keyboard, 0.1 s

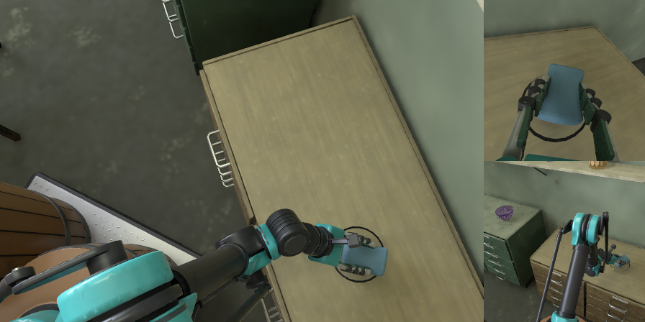R 286 918 -19, 78 59 -20, -25 0 -97, 50. Camera 1626, -1 97 23, 100 1 0

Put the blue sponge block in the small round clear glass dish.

> x2
